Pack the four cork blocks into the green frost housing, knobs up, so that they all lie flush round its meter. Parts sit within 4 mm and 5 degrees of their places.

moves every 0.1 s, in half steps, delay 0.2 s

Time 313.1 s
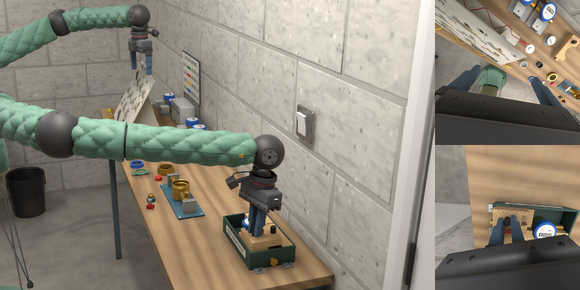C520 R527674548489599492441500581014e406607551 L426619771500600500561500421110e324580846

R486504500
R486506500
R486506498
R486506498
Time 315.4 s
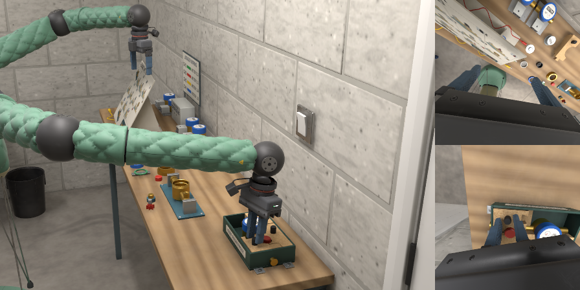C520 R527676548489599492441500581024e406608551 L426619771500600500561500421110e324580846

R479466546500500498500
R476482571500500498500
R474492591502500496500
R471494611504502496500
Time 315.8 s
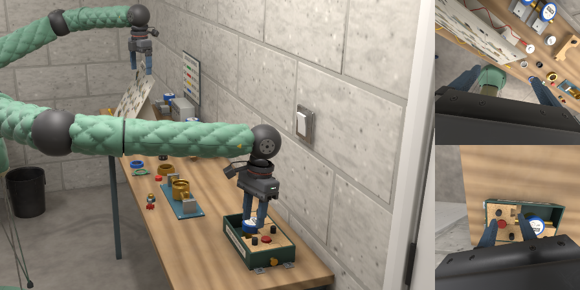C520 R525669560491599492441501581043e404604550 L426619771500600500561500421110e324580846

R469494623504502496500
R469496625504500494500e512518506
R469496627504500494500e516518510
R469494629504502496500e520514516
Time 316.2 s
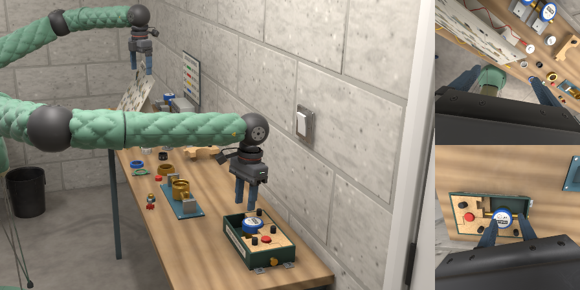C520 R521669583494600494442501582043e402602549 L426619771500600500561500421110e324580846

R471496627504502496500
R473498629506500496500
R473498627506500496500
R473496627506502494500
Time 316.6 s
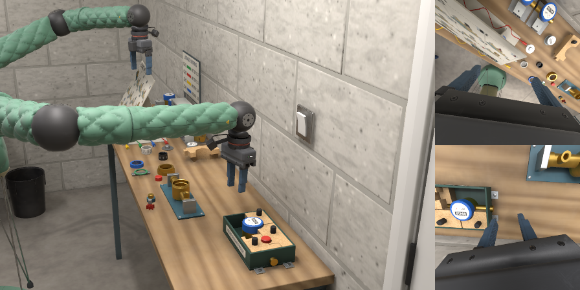C520 R515669614497600497443501582043e406602552 L426619771500600500561500421110e324580846

R473494631
R473494629504500496500
R475496629504500496500
R475496629506502496500
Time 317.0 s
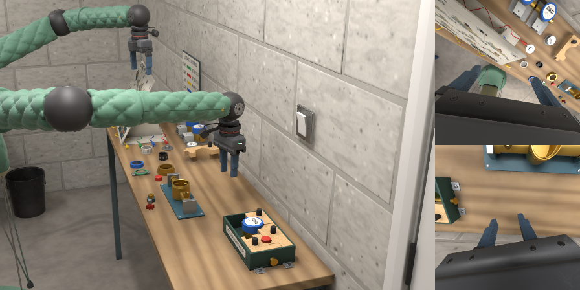C520 R511669639500600498444501583043e412589562 L426619771500600500561500421110e324580846

R475496631506502494500
R475494631
R475494631504500496500
R477494629504502494500
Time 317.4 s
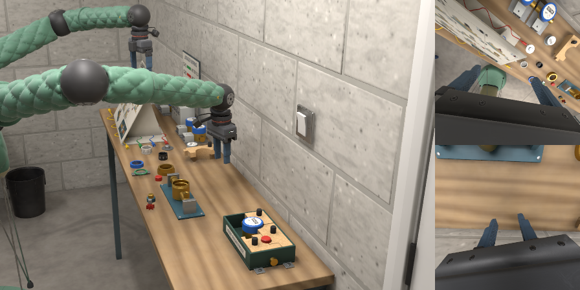C520 R506669667503600501445501583043e419577577 L426619771500600500561500421110e324580845

R477496627504502494500
R475494629506500496500
R475494627506500496500
R477494627504502494500
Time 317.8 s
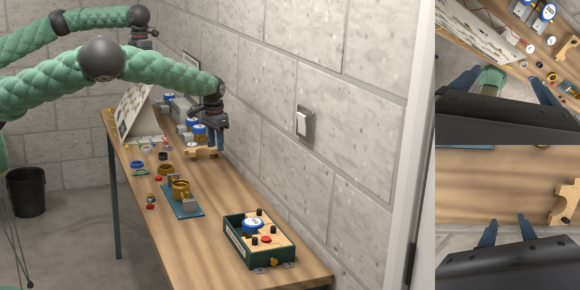C520 R501669694507600503445501584043e426568596 L426619771500600500561500421110e324580845

R477496623
R480496602504500496500
R484498580
R487504558
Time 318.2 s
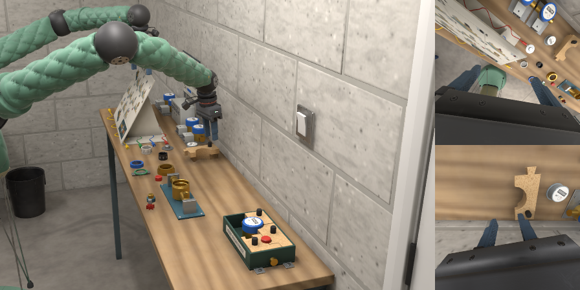C520 R496669722510599505446501584043e431562616 L426620772500600500561500421110e324580845

R491512536502500498500
R494516518
R496516506
R498510500
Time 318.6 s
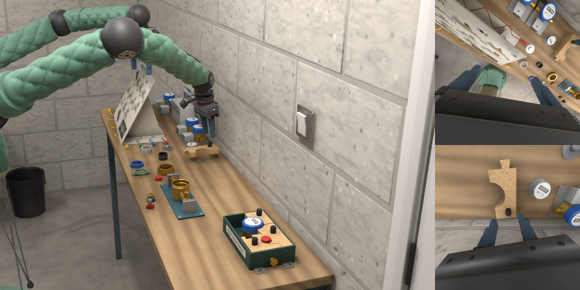C520 R495673729511599506446501584043e433561624 L426619771500600500561500421110e324580845

R498504500
hold
hold
hold
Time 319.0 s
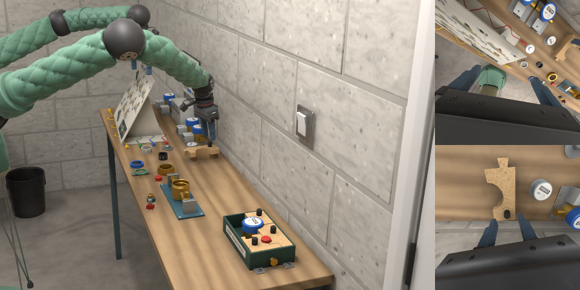C520 R495674730511599506446501584043e434562625 L426619771500600500561500421110e324580845

hold
hold
R498498498
hold
R498496498
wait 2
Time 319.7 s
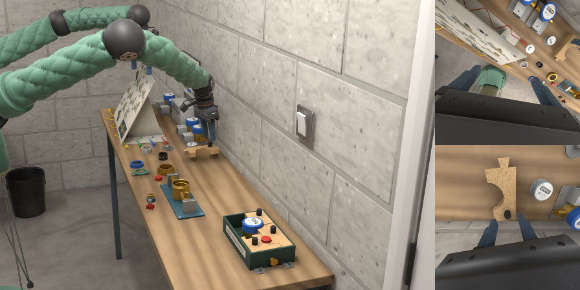C520 R495674729511599506446501584043e434562625 L426619771500600500561500421110e324580845

R498508502500502500486
R498518502502502500500
R500524500
R500524500
R498518500
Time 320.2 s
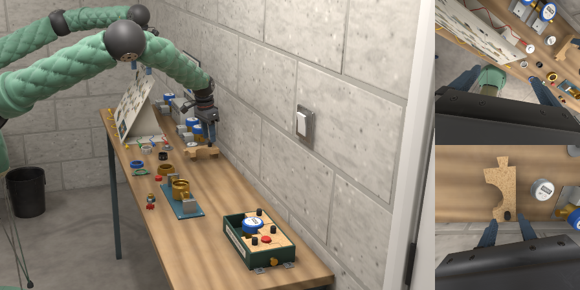C520 R495677729511599507447500585031e435564626 L426619771500600500561500421110e324580845

R496510500
hold
hold
R498496500500500500470
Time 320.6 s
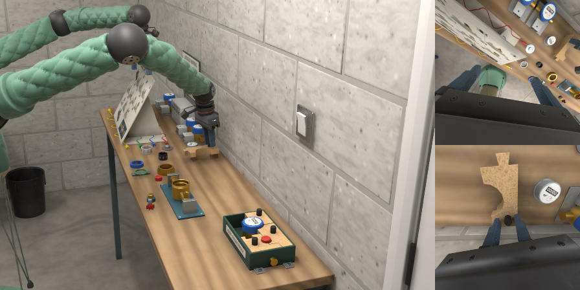C520 R495682729511599507447500585029e436565626 L426619771500600500561500421110e324580845

R498496500
hold
hold
hold
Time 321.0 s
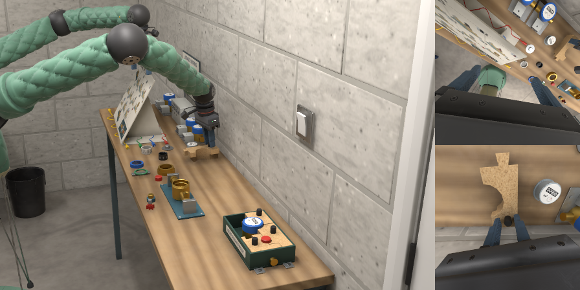C520 R495682729511599507447500585014e436565626 L426619771500600500561500421110e324580845

hold
R496482500
R496464500
R494438500
R490418496500498500500
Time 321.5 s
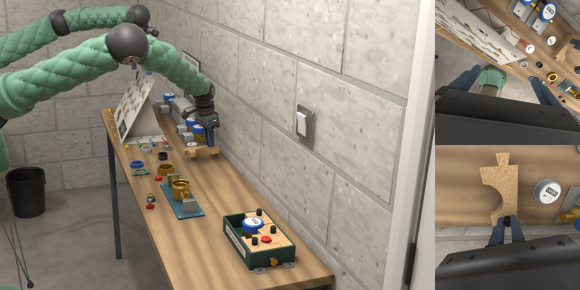C520 R495680729511599507447500585014e435564626 L426619771500600500561500421110e324580845

R478416485500492500500
R469428471500488500500
R475450445500482500500
R482476418498476500500
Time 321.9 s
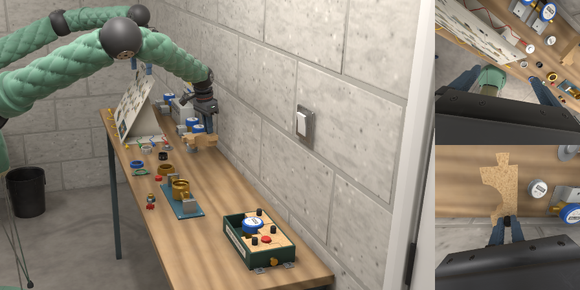C520 R492664727511599508444500583014e430559617 L426619771500600500561500421110e324580845

R496492394500470500500
R505496382500468500500
R513496376498466500500
R517496378498466500500
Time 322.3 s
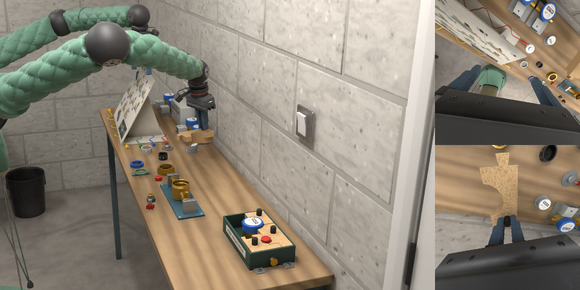C520 R490660708509599510428500570014e424567593 L426619771500600500561500421110e324580845

R519496378498464500500
R521496377498464500500
R525494375498464500500
R525496375500466500500
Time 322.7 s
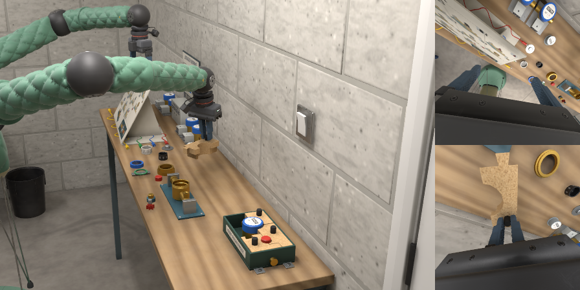C520 R496660677506599512411500545014e417583570 L426619771500600500561500421110e324580845

R525496375500466498500
R525496373498466498500
R523494373498464500500
R523494371498464500500
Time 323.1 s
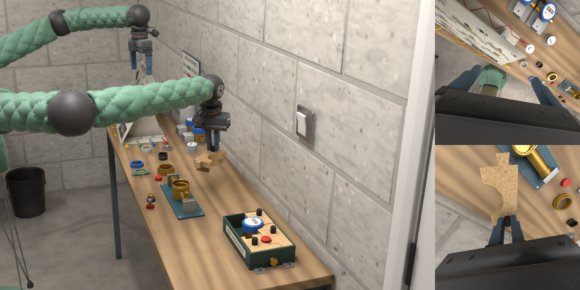C520 R501660654503599514403500524014e409605554 L426619771500600500561500421110e324580845

R523496373498466500500
R523496373498466500500
R523494373498464498500e490554494
R521494373498464498500e490528494
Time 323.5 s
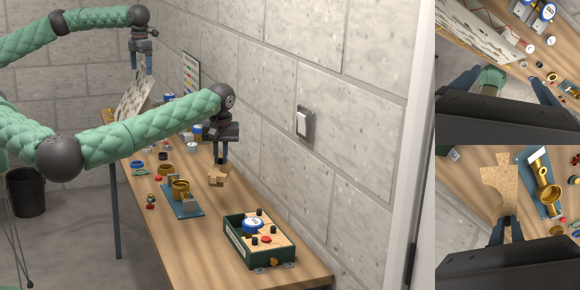C520 R508660623499599514400500494014e404631548 L426619771500600500561500421110e324580846

R519494376496466498500
R519494380498466500500
R518492398498472500500
R516492412498476498500
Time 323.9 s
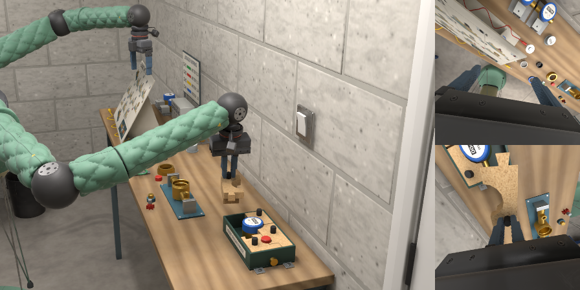C520 R513660597496599513405500468014e401641547 L426619771500600500561500421110e324580846

R509496436498482498500
R505498458498488500500
R501510478
R498520492
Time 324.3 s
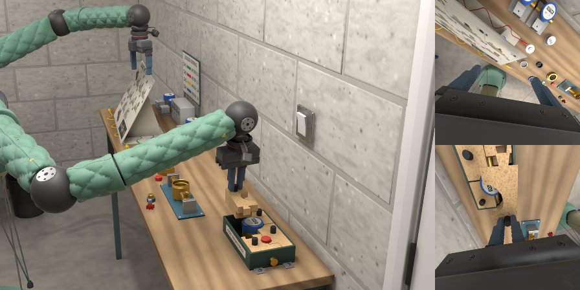C520 R516661583494599513411500455014e401641547 L426619771500600500561500421110e324580846

R496522498
R496512500500498498500
hold
R494498502
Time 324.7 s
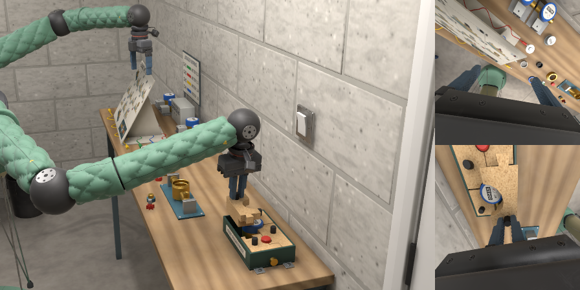C520 R517665581494599512411500454014e400643547 L426619771500600500561500421110e324580846

hold
hold
hold
hold
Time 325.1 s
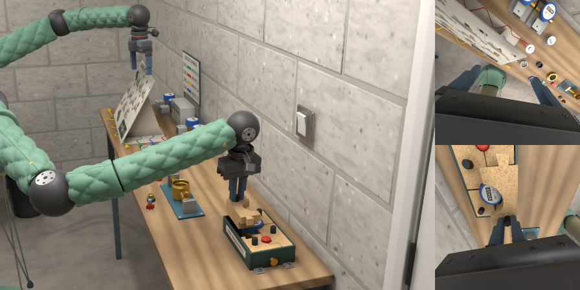C520 R517666581494599512412500453014e400644547 L426619771500600500561500421110e324580846

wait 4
R494494500502500502500
R494494500506498504500
R494496500506498504500
R496498498
R496502500
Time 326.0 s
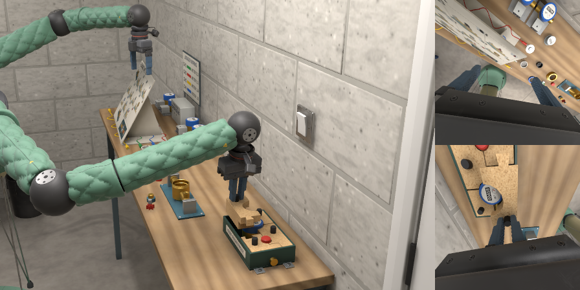C520 R516666581492599515412500453014e400643547 L426619771500600500561500421110e324580846

R494506502
R494508502
R494506500
R494508500
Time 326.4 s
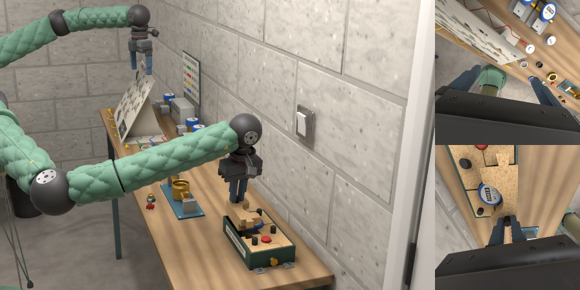C520 R517668581492599515412500453014e400644547 L426619771500600500561500421110e324580846

R494508500
R494508502
R496506502
R496506502e506474500
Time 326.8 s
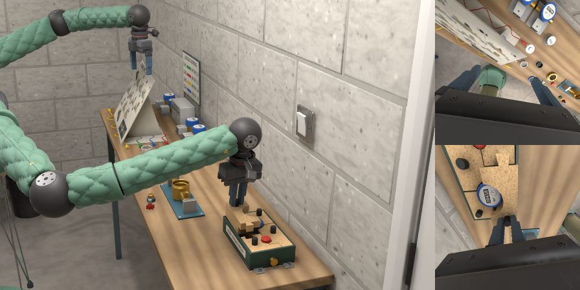C520 R516670581492599515412500453014e400645547 L426619771500600500561500421110e324580846

R494506500
R494508500
R494508502
R496508502
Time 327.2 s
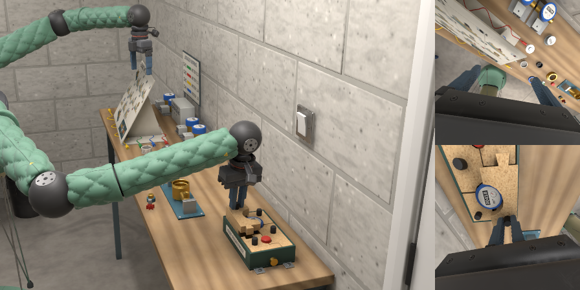C520 R516672580492599515412500453014e399645547 L426619771500600500561500421110e324580846

R496508502
R494506502
R494506502
R494506500
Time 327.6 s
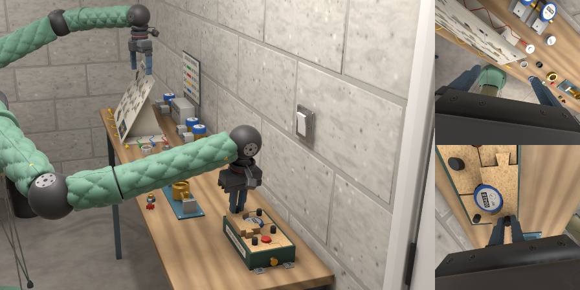C520 R517675581492599515412500453014e399646547 L426619771500600500561500421110e324580846

R494506500
R494506502
R494506502
R494506502
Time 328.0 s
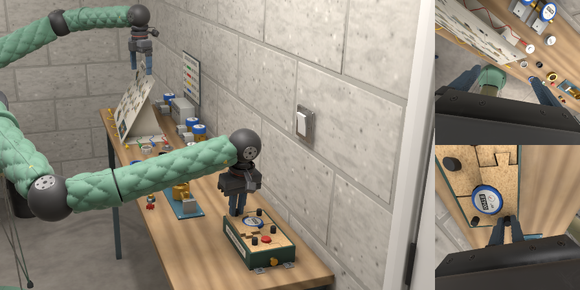C520 R516677580492599515412500453014e399647547 L426619771500600500561500421110e324580846

R494506502
R494504502
hold
hold
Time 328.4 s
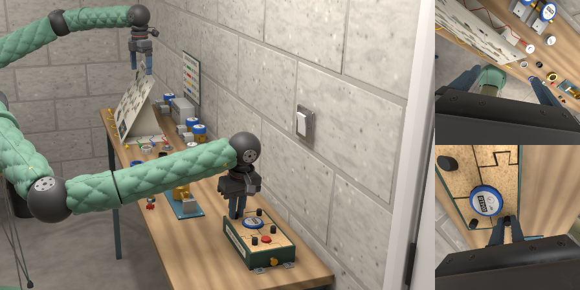C520 R516680581492599514412500453014e398648546 L426619771500600500561500421110e324580846

R496498502
hold
R494498500500500500510
R494498500500500500509
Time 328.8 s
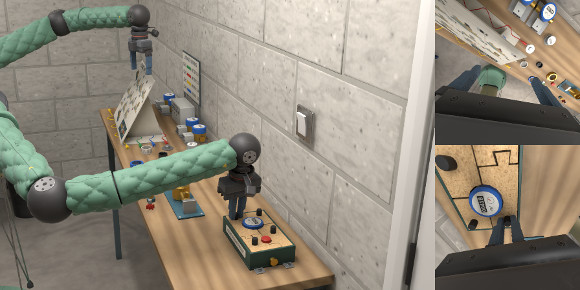C520 R516680581492599515412500453014e398648547 L426619771500600500561500421110e324580846

hold
hold
hold
hold
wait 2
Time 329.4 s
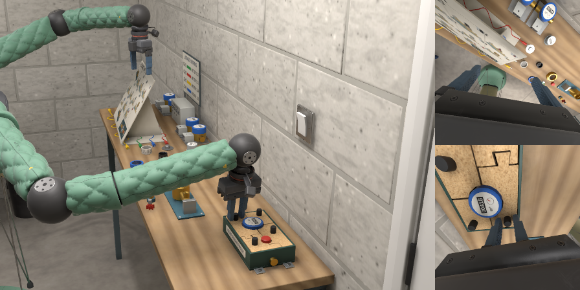C520 R516680580492599515412500453023e398649546 L426619771500600500561500421110e324580846

R494496504
hold
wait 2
R494480502
R494462500
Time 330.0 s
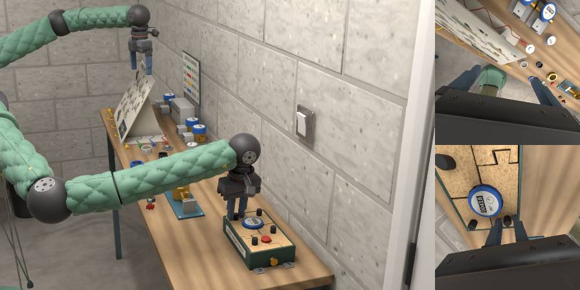C520 R516680581492599515412500453023e398649547 L426619771500600500561500421110e324580846

R492438500
R486418498500498500540
R476408495500498500540
R464408491500500500540e504478498
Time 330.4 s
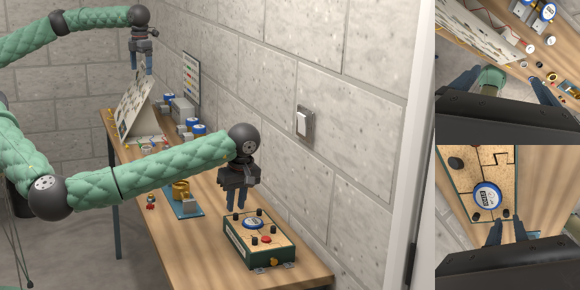C520 R515666580492599515412500453035e399646547 L426619771500600500561500421110e324580846

R458434489500500500540e494488492
R454456487500500500540e486492486
R454474487500500502524e482486482
R456484489e473484479
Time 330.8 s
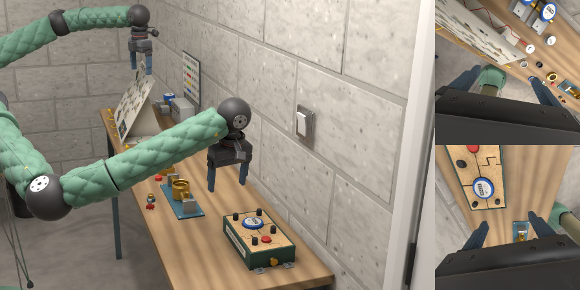C520 R507654578492599515412500453105e396647545 L426619771500600500561500421110e324580846

R460492489e478484481
R472496493e488488488
R484494496e494488494
hold
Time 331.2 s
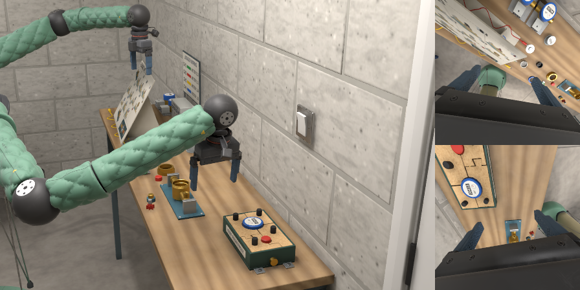C520 R500652576492599515412500453109e391647541 L426619771500600500561500421110e324580846

hold
hold
hold
hold
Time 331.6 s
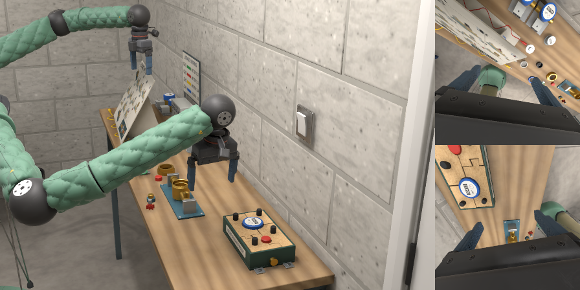C520 R499652575491599515412499453109e390647540 L426619771500600500561500421110e324580846

hold
hold
hold
hold
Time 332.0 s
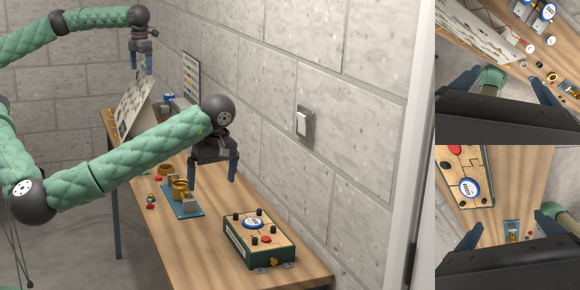C520 R499652575491599515412499453109e390647540 L426619771500600500561500421110e324580846

hold
hold
hold
hold
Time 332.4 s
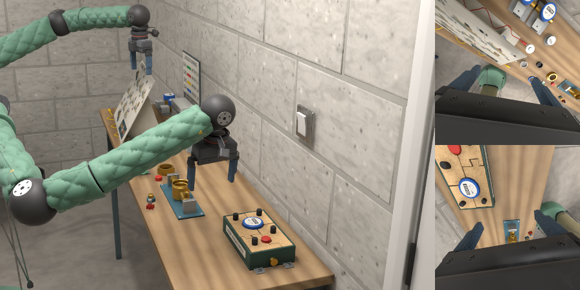C520 R499652575491599515412499453109e390647540 L426619771500600500561500421110e324580846

done
